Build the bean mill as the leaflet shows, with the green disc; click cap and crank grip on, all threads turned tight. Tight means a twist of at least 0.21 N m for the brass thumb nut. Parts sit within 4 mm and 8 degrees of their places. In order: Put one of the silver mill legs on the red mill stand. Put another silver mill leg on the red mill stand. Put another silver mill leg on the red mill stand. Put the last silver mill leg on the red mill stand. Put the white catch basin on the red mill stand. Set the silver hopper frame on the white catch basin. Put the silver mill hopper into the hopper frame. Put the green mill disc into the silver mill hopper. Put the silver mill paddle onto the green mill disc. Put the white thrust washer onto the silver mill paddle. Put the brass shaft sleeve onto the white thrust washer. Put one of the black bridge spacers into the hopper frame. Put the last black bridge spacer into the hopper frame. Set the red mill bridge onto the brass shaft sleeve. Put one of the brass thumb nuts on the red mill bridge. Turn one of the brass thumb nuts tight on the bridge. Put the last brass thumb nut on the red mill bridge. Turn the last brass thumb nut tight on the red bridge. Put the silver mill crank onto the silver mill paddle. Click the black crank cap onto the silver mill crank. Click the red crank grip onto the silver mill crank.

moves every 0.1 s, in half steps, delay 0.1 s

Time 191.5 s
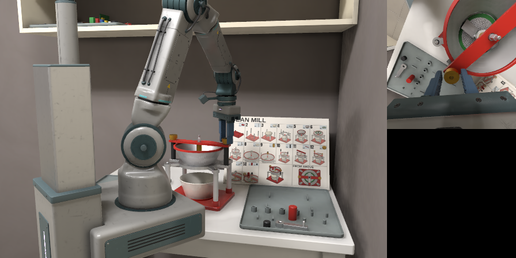C510 R528564569500600500457500590038e494456504

hold
R500500500500500500481
hold
hold
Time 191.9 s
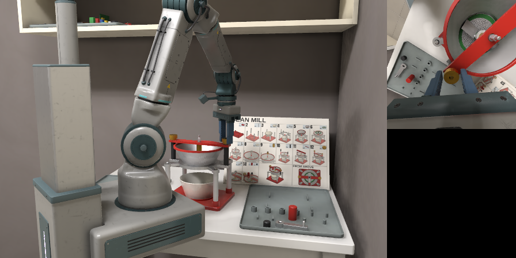C510 R528564569500600500457500590029e494456504

hold
R500500500500526500500
R500500500500570500500
R500500500500606500500
